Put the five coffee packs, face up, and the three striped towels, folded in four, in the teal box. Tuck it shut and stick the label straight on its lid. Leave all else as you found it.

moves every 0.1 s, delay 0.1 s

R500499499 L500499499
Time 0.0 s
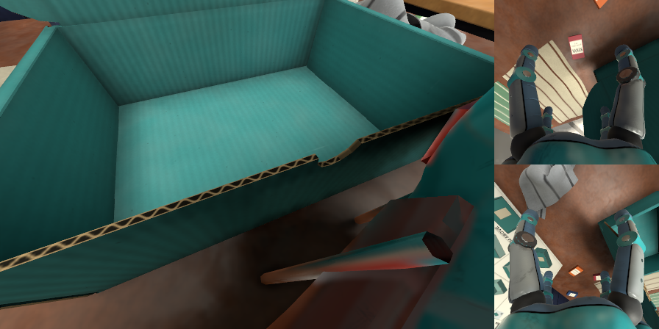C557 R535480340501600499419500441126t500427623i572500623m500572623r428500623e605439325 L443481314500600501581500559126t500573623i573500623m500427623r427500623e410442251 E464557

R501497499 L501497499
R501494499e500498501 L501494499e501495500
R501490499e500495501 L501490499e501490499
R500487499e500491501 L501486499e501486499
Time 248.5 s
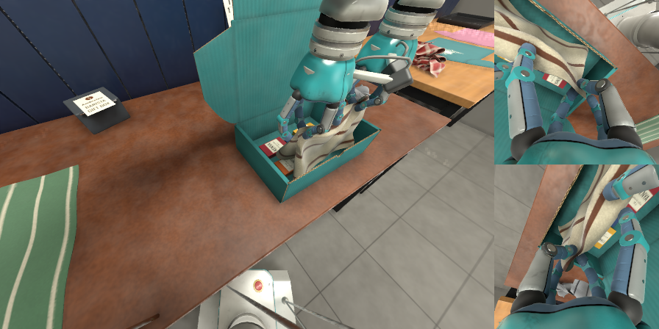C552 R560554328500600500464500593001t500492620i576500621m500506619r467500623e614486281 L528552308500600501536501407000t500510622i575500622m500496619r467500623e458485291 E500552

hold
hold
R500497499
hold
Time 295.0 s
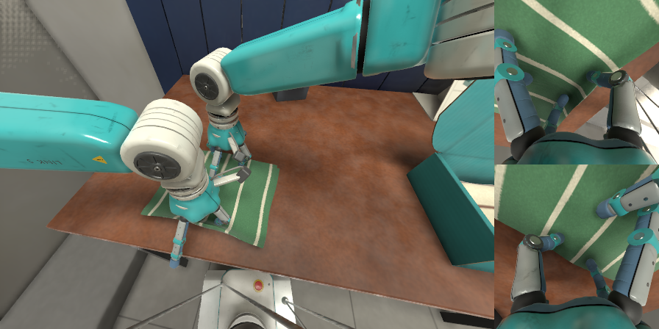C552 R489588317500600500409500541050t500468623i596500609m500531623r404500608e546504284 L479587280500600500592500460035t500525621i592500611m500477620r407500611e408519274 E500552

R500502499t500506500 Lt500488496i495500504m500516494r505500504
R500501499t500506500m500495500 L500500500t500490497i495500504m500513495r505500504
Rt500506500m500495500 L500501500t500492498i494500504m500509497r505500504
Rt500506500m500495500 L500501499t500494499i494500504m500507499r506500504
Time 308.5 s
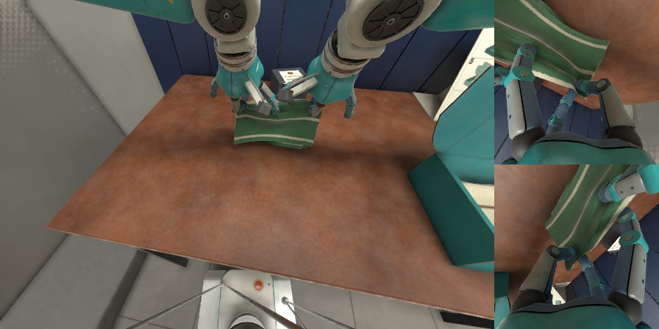C552 R537554329509585551531449580000t500495621i576500622m500508622r425500622e602495285 L500554335508586551468550420000t500508621i576500622m500494619r425500622e426491294 E500552

R501501504507500499500 L501501504508501499500
R501500503505500499500 L500500503505500499500t500489493
hold
R500499500501500500500 L500499500501500500500
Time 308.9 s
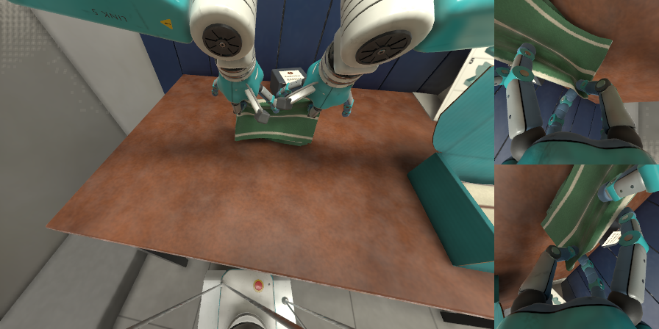C552 R537555331510581558531442576000t500495621i576500622m500508622r425500622e602497284 L500555337510582557469557424000t500508621i576500622m500494619r425500622e426492294 E500552

hold
hold
hold
hold
hold
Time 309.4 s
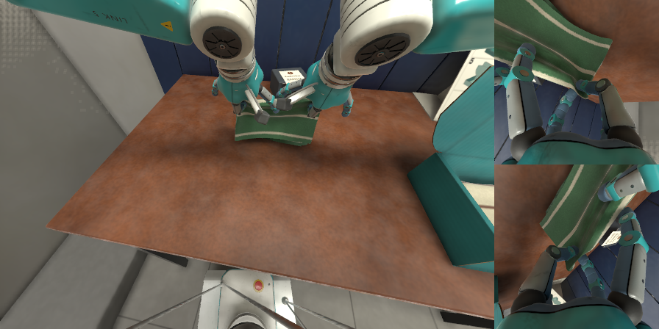C552 R537555331510581558531442576000t500495621i576500622m500508622r425500622e602497284 L500555337509581557468557424000t500508621i576500622m500494619r425500622e426492294 E500552

hold
hold
R500502497 L499502497
R499506494 L499506494
R499510491 L499510491
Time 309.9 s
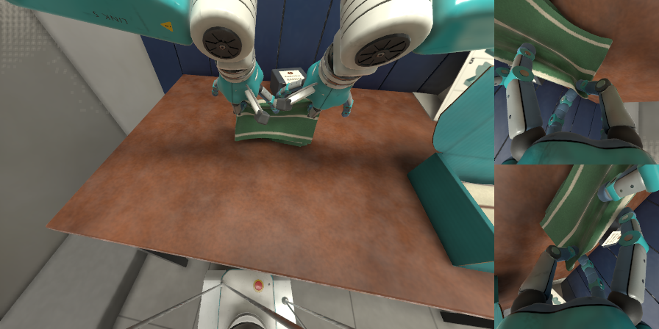C552 R537556330510581558531442576000t500495621i576500622m500508622r425500622e601498284 L500556337509581557468557424000t500508621i576500622m500494619r425500622e426493294 E500552

R499513489 L498512489
R498515487 L498515486
R497516485 L497516484
R498516482e497510495 L497515482
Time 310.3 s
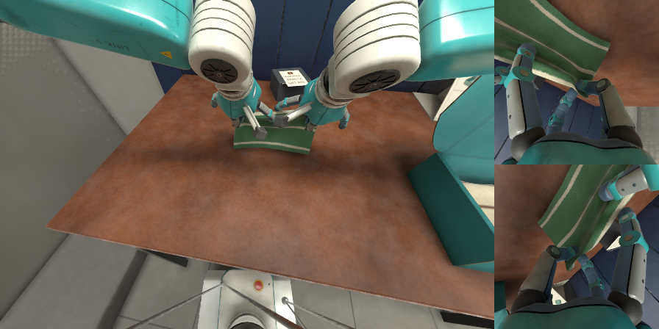C552 R536563326510581558531442576000t500495621i576500622m500508622r425500622e601503281 L499562332510581557468557424000t500508621i576500622m500494619r425500622e425497292 E500552

R498515481499500500500 L497514482499500501500
R497514481498500500500 L497514481498500501500
R497514481497500500500 L497514480498499500500
R497513480497500501500 L496513480497499500500
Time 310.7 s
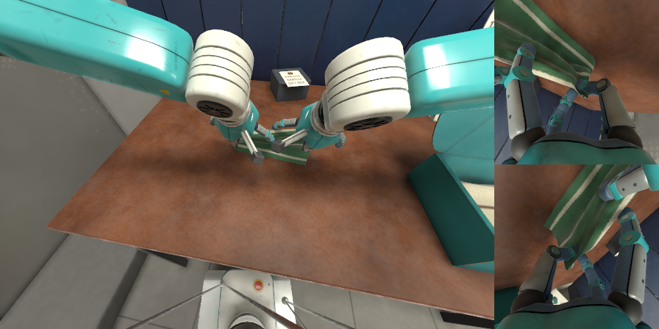C552 R535570318510582556531444577000t500495621i576500622m500508622r425500622e600507279 L498569324509582556468555423000t500508621i576500622m500494619r425500622e424502290 E500552

R497512480497500501500 L496512480496500501500e497511494
R497512479496500501500 L496511480496500501500
R497511479496500500500e498507496 L497510478496500501500
R497510478496500500500e497507496 L497509478496500501500
